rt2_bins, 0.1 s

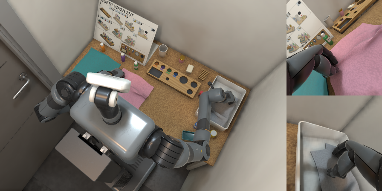R 628 -318 28, -1 0 -100, 79 -62 -1, 53, tips 17 12 123, 27 81 125, 6 82 124, -16 82 121. L 349 279 18, 0 0 -100, -100 2 0, 8, tips 17 -35 123, 24 -58 124, 6 -62 124, -13 -55 121. Base. Camera -70 -226 1408, 29 22 -93, 60 -80 0

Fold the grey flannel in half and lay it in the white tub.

0 128 129 127 128 128 130 113 128 128 128 128 128 128 128 128 128 128 128 128 128 128 128 128 128 128 228 128 128 128 128 128 128 128 128 128 128 128 128 128 128 128
